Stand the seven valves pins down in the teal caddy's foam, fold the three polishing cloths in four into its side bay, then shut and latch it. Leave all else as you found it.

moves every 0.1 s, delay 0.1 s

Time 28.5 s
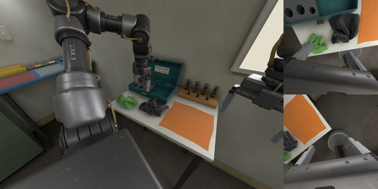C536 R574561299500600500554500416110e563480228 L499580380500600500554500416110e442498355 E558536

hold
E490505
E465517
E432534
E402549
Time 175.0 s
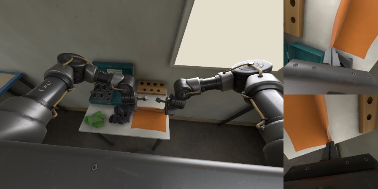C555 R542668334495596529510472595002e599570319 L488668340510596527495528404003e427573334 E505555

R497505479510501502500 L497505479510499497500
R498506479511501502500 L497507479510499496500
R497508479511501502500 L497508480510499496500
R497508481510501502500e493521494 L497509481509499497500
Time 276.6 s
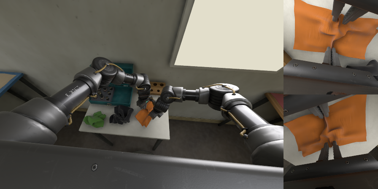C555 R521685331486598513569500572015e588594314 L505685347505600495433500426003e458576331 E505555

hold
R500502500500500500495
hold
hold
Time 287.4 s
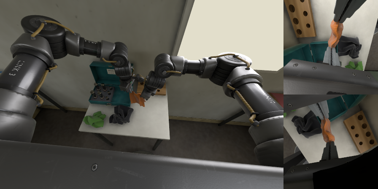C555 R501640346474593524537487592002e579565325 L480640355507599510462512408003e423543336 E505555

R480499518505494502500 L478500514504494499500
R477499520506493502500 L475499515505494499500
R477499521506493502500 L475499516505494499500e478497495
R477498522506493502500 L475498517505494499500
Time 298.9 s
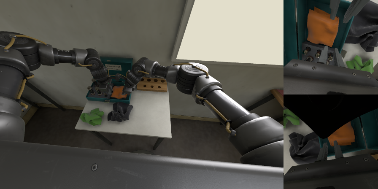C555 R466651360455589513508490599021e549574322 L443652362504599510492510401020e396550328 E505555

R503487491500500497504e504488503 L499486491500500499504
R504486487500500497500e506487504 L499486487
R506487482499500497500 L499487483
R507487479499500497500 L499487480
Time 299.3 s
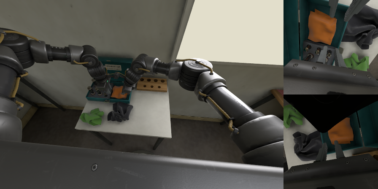C555 R467646357458590513508489599025e550570324 L443646359505599510492510401024e393547326 E505555

R507488479500500497504 L499488479500501500504e490490494
R507489479500500497500 L499489479e490490494
R505491481 L499491482500500499500e493492495
R505492485499500498500 L499493486e494495496
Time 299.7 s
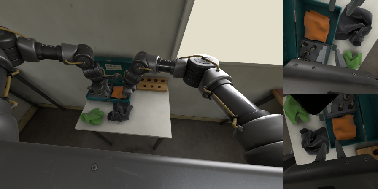C555 R469641349462591513508489599029e554567325 L442641351505599510491511401028e389543324 E505555

R504495490 L499496491
L500497495
L500499498499500500503
hold
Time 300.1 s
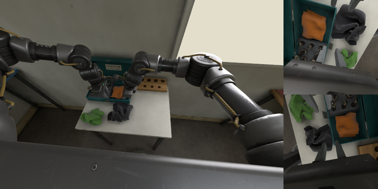C555 R471639345463592513508489599029e556566325 L442639347506599510492511401028e387542323 E505555

hold
hold
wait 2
L501500500
R501500500500501500500 L502500501 B500500501
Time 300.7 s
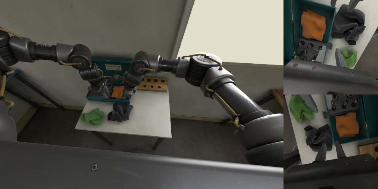C555 R471639345463592513508490599029e555566325 L442639347506599510492510401031e387542323 E505555

L502500501500501500500 B500500502
R502500500 L502500501 B500500505
R503500500 L502500501 B500500507
R504500500500501500500 L503500501 B500500509
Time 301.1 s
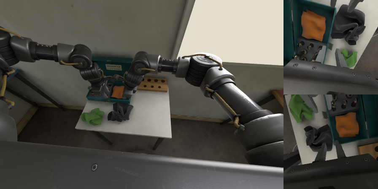C555 R471639345463592513509490599029e556566325 L443639347506599509491510401031e387542323 E505555

R505500501 L505500502501501500500 B500500510
R507500501500502500500 L508499503501502500500 B500500512
R509500502500502500500 L510499504500502500500 B500500513
R511500502500502500500 L511500504500503500500 B500500515
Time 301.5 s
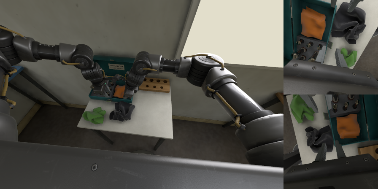C555 R473639345464592513510490599029e558566325 L445639348506599510490511401031e389542324 E505555

R513500503500503500500 L513500505500503500500 B500500516
R514500502500503500500 L514500505500503500500 B500500518
R515500502500504500500 L516500506500503500500 B500500519
R516500502500504500500 L517500506500504500500 B500500521
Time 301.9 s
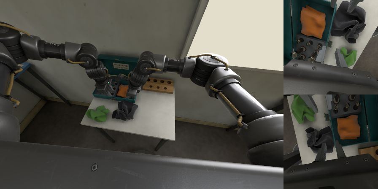C555 R478639347464592515514490598029e562567325 L449639350507599510486510401031e393542327 E505555

R518500502500504500500 L518500506500504500500 B500500521
R519500502500504500500 L520500506500504500500 B500500522
R521500502500504500500 L522500506500504500500 B500500523
R521499502500504500500 L522499507500505500500 B500500524
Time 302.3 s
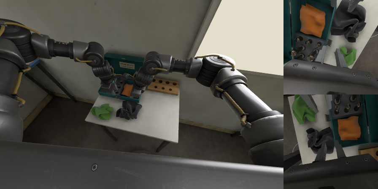C555 R485639347465592517519489598029e568567325 L456639353507599509481510402031e400543330 E505555

R522500502500505500500 L522499506500505500500 B500500524
R522500501500505500500 L524500506500505500500e522497507 B500500525
R523500500500505500500 L525500506500505500500 B500500525
R524500500500505500500e519496498 L525500506500506500500 B500500525
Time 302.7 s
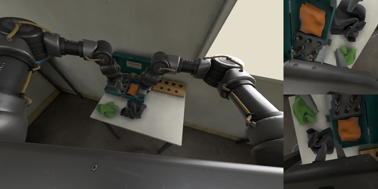C555 R493639348466592519525489596029e576568325 L465639355508599508475510404031e408543333 E505555

R524500500500506500500e520496497 L526499505500506500500 B500500525
R524500500500506500500 L526500504501505500500 B500500525
R524500499500506500500 L526500504501505500500 B500500524
R524500498500505499500 L526500503500505500500 B500500524
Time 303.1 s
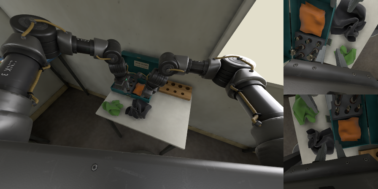C555 R502639348467592522533489594029e584567324 L475639357508599508468510406031e418543335 E505555

R524500498500505500500 L526499503500505500500 B500500523
R524500498500505500500 L525500502500505500500 B500500523
R523500497499505500500 L524500502500505500500 B500500521
R521499497500505500500 L524500502500505499500 B500500521
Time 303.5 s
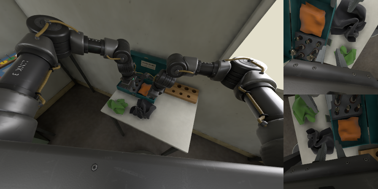C555 R512639348469592524539489591029e593568321 L485640359508599507461510408031e427543336 E505555

R521500497500505500500 L523500501500505499500 B500500519
R520500497500504500500 L522500501500505500500 B500500518
R519500497500504500500 L521499500500504500500 B500500517
R518500497500504500500 L520499500500504500500 B499500515
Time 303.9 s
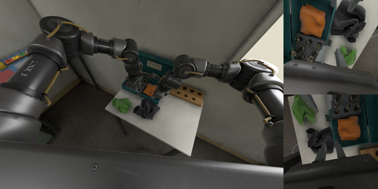C555 R520639347471592526545489589029e600568319 L494640359509599507455510411031e436544337 E505555

R516500496500504500500 L518500500500504500500 B499500514
R514500496500503500500 L516500500501503500500 B500500512
R513500497500503500500 L514500499501503500500 B501500511
R512500498 L513500500500503500500e515497498 B500500509
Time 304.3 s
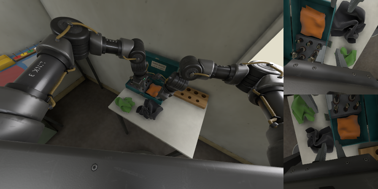C555 R526639345472592527549489586029e605568317 L501639360509599506451510414031e442545337 E505555

R511500498500502500500e507495497 L512500500 B500500507
R509499497500502500500e506496497 L510499499500502500500 B500500505
R507499497500502500500 L508499498 B500500503
R505501498 L506501499
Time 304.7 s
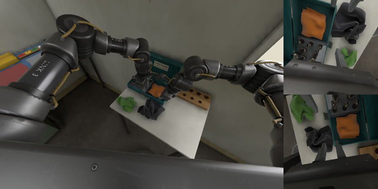C555 R531639345473592528552489585029e609566315 L506639359510599506448510415031e447543336 E505555

R504500499500501500500 L505500500500501500500
R503499500500501500500 L504500500
R503500499
L501500499
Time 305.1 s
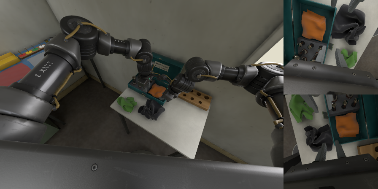C555 R532639344473592528553490584029e610567314 L508639359510599506447510416031e450544336 E505555

hold
hold
hold
R499501501500497499500 L498501498499496500500
R497501502499493499500 L495502495498493499500
